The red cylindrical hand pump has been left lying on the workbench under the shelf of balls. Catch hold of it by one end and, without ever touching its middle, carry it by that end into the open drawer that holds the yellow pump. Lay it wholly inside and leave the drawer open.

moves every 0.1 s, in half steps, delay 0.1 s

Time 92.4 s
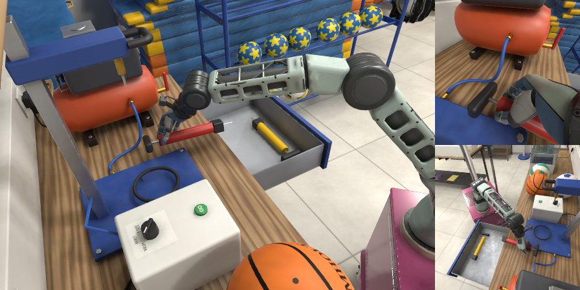C542 R447651437458581459461525589027t514518605i517558605m504558605r489556602l477557592e584602417

R506478502
hold
hold
hold
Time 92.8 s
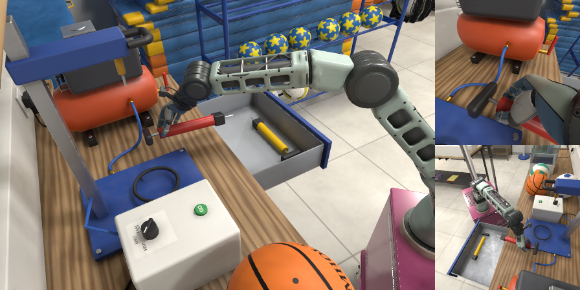C542 R448648437458581459461525589027t513518605i517558605m503558605r489556602l476557592e585601417

R518498505
R535500514500496500500
R555502523502488500500
R569504529504480502500
R571504529504472504500
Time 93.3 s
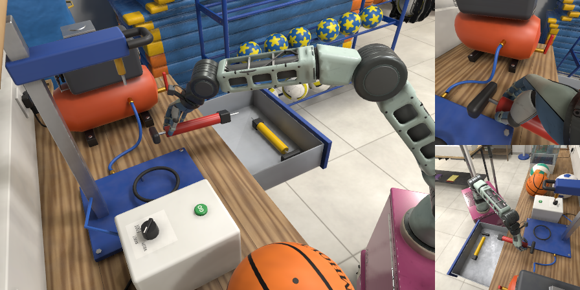C542 R456649441460581458456524587027t513518605i517558605m503558605r489556602l476557592e595594420

R567504527504466504500
R559504525504464504500t499530489l502498499
R557504525504462504500e555494565
R555504525504462504500e551502569
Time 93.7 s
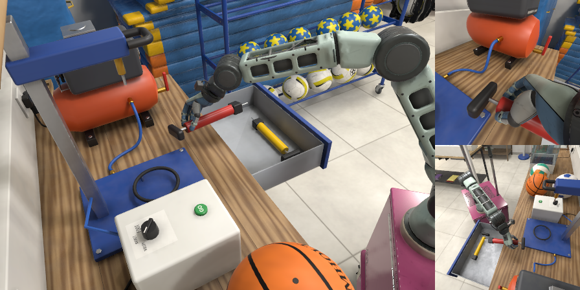C542 R470650447468581451435519574027t513518605i517558605m503558605r489556602l477557592e607591432

R557504525504464504500r501495498l501499500e551504567
R555504523504464504500e547508562
R553504523504464504500
R553502523504464504500
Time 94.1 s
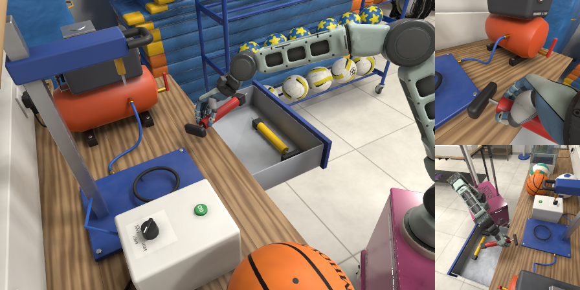C542 R482651452479581445417515554027t512518605i517558605m503558605r489557602l477557592e618592445

R555502523504462504500
R555504523504462504500
R553506523504464504500
R553510523504464506500
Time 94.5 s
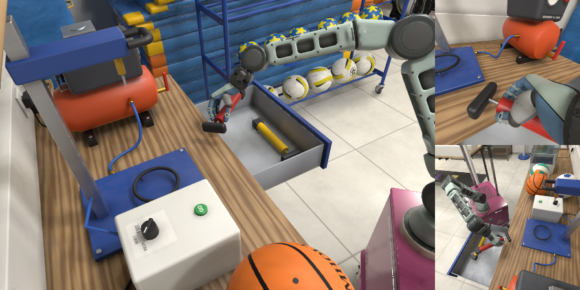C542 R494652457491582443405510530027t512518605i517558605m503558605r489557602l477557592e627597458

R553514523504462506500
R551518520504462504500
R549524518504464504500
R541532516504464504500e515546555
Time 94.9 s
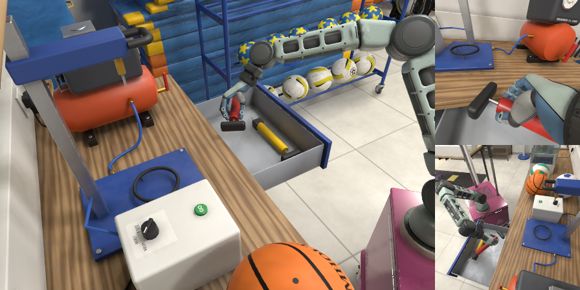C542 R506656462503583445400505503027t512518605i517558605m503558605r489557602l477557592e633604469

R537542514504464504500e507552556
R528558509504464504500e497556552
R518570505504466504500e488556545
R506588500502474504500m500492498r501496499l500499500e480556541
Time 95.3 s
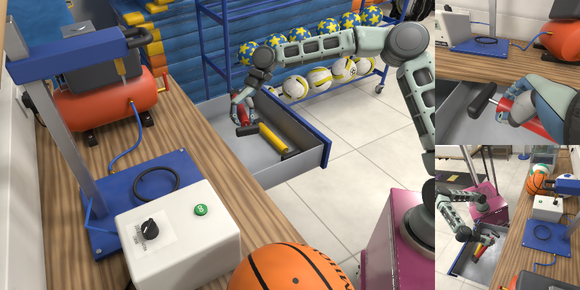C542 R513668466514585449403502477027t512518605i517558605m503558605r489557602l477557592e633616480

R500596496502484502500
R496596496
R496590498
R498574496
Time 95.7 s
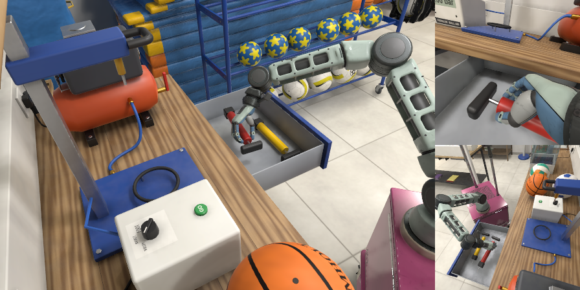C542 R513689466518585451406501467027t512518605i517558605m503558605r490557602l476558592e629626487

R500554498
R500538498
R502526498
R502510498
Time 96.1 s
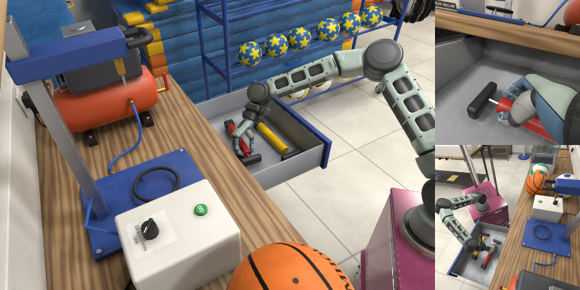C542 R513701465518585451406501467027t512518605i517558605m503558605r490557602l476558592e628630489

hold
R500498500
hold
R502500498500498502500t500523493i500487497m501494498
Rt500508498i500496499m500498499r500499500l500499500
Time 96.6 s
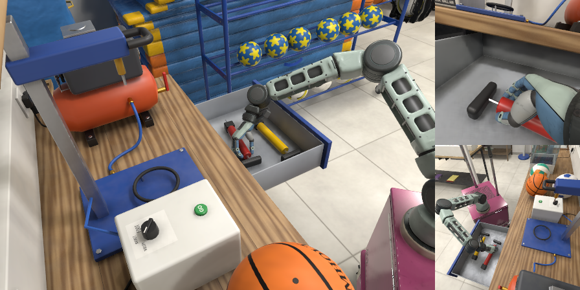C542 R513702465517586451406500467028t512518605i517558605m503558605r490557602l477558592e628631489

R502498498500500500500t500499500i500501500m500501500r500501500l500501500
Rt500498500i500502500m500502500r500503500l500503500
Rt500497500i500503500m500503500r500504500l500504500
R500498498t500497500i500504500m500504500r500505500l500505500
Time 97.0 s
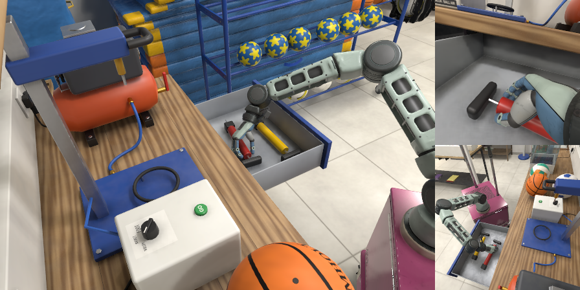C542 R513702465517586451406500467033t512515605i517561605m503561605r490560603l477560592e628631489

R500498498t500493500i500508500m500507500r500508500l500508500
Rt500496500i500505500m500505500l500507500
Rt500498500
Rt500501500
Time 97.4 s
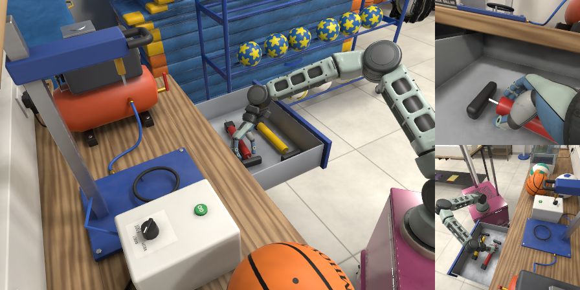C542 R513702465518586451406500467044t512510605i517567605m503567605r490567603l476568592e628631489

R500494498t500498500i500503500m500503500r500503500l500504500
R500482502t500498500
R498466506
R497442514
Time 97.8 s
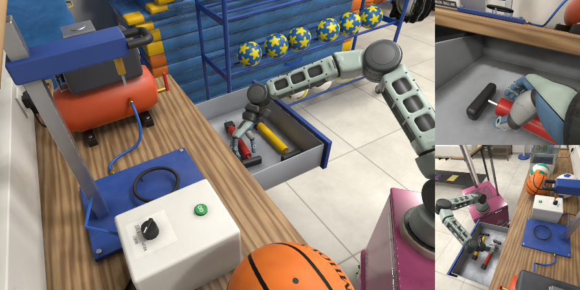C542 R513699466518586451406500467047t512509605i517569605m503569605r489570603l476572592e628629489

R497422518t500496500i500504500m501504500r500504500l501503500e505478488
R499406524t500494500i500506500m501506500r500506500l501506499e507474486
R503398530t500497500i500503500m500504500r500504500l500503500e505472482
R505394530t500490500i500509500m500510500r500510500l500508497e503470480
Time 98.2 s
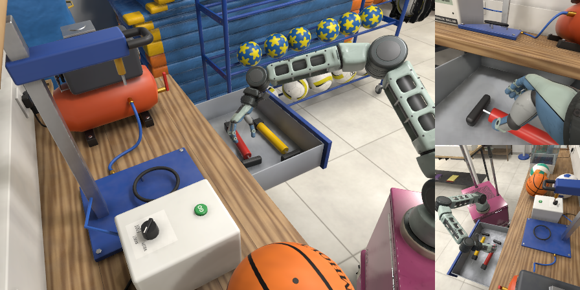C542 R512680472517586451406500467057t512505605i517574606m504574605r489574603l477576591e629624485

R505404526t500485499i500513500m500516500r500515500l500510495e501476484
R503428520l500510495
R503452512i500507499r500508499l500506497
R502474504i500504499l499505497
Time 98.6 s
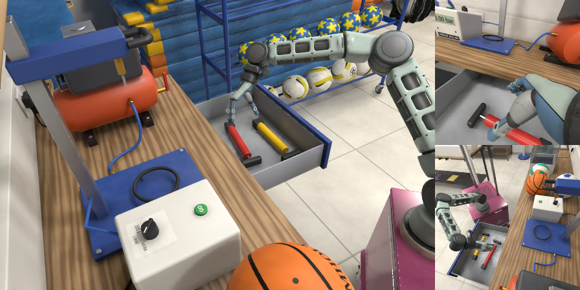C542 R513665477517586451406500467080t512491604i517587605m503589606r489589603l477584588e629620482

hold
hold
R502498498
hold
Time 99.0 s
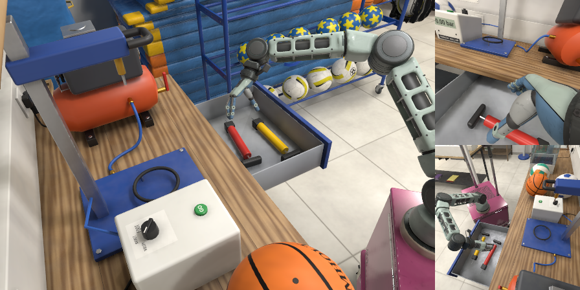C542 R513664477517586451406500467080t512490603i517589604m503590605r489590602l477586587e629619482

hold
hold
hold
hold
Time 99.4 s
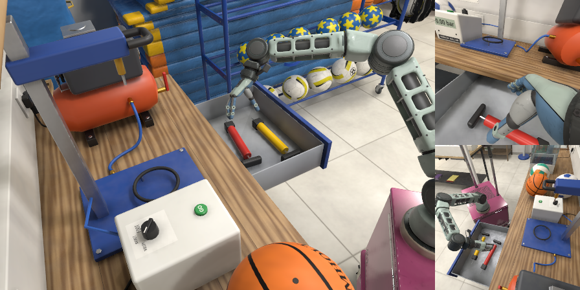C542 R513664477517586451406500467080t512490603i517589604m503590605r489590602l477586587e629619482

hold
hold
hold
hold
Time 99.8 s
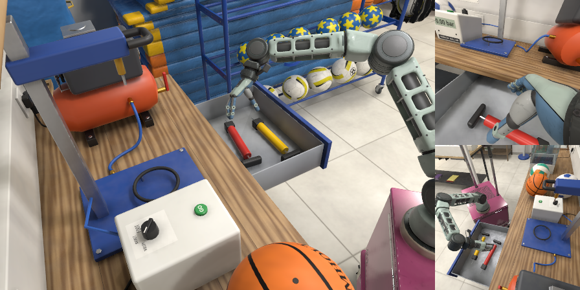C542 R513664477517586451406500467080t512490603i517589604m503590605r489590602l477586587e629619482

done
